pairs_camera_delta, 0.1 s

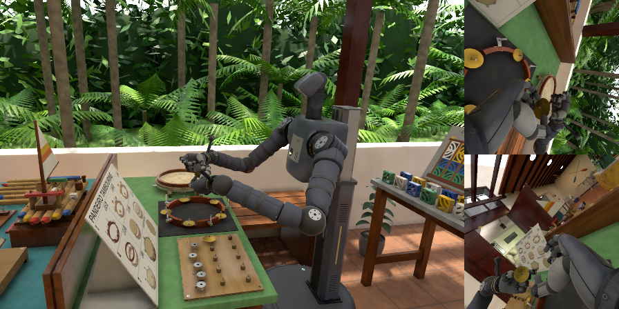R -162 41 1327, 21 30 -93, -95 -15 -27, 35, tips 15 13 110, 15 81 111, 6 44 74, -10 40 66, -21 39 59. L -130 73 1242, -8 -47 88, 70 -65 -28, 21, tips 16 -21 106, 17 -72 108, 6 -43 66, -10 -41 59, -21 -41 53. Base. Camera 581, 4 -96 -26

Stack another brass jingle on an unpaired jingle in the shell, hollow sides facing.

R: position x=-19 y=-21 z=+46 rotation rx=+4.5 ry=+3.7 rz=-9.2 grip=-1 thumb thumb_x=+0 thumb_y=+0 thumb_z=+0 index index_x=+0 index_y=+0 index_z=+1 middle middle_x=+0 middle_y=+0 middle_z=-1 ring ring_x=+0 ring_y=+0 ring_z=+0 little little_x=+0 little_y=+0 little_z=+0 | L: position x=+6 y=+5 z=-2 rotation rx=-5.7 ry=+1.3 rz=+2.1 grip=-15 thumb thumb_x=+0 thumb_y=-3 thumb_z=-1 index index_x=+1 index_y=+4 index_z=-1 middle middle_x=+0 middle_y=+0 middle_z=+0 ring ring_x=+0 ring_y=+0 ring_z=+0 little little_x=+0 little_y=+0 little_z=+0 | base forward=+0 left=+0 turn_left=+0.0
